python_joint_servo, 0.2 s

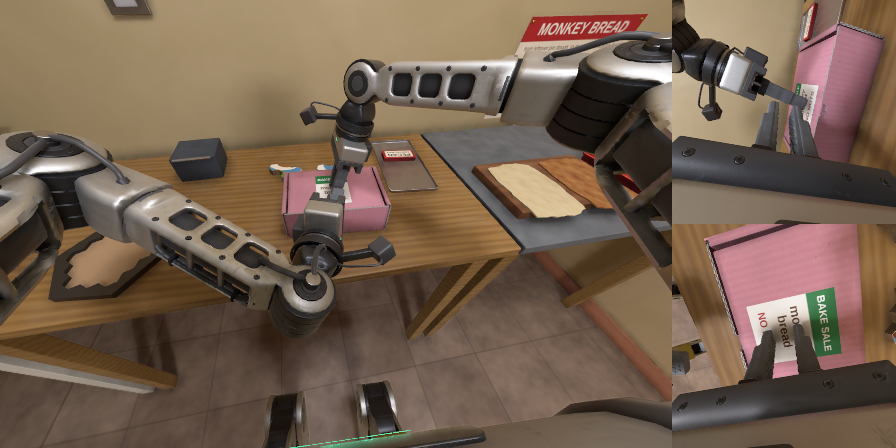R joints 98 22 -102 75 111 -73 -42, 517 -49 895, -4 26 -97, 100 2 -3, 23. L joints 86 12 -114 128 -6 -99 19, 418 -43 942, 94 -29 -17, -16 5 -99, 14. Torso joints 342. Base. Head -6 48. Camera 118 -8 1214, 66 -7 -74, -11 -99 0
right.servo_j([1.704, 0.381, -1.786, 1.307, 1.934, -1.267, -0.725])
right.gripper.move(0.023)
left.servo_j([1.497, 0.203, -1.986, 2.236, -0.100, -1.737, 0.325])
left.gripper.move(0.014)
torso.move(0.342)
base.move(0.000, 0.000, 0.000)
head.move(-0.106, 0.839)

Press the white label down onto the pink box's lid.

right.servo_j([1.704, 0.401, -1.794, 1.354, 1.892, -1.220, -0.702])
left.servo_j([1.497, 0.203, -1.986, 2.234, -0.099, -1.734, 0.325])
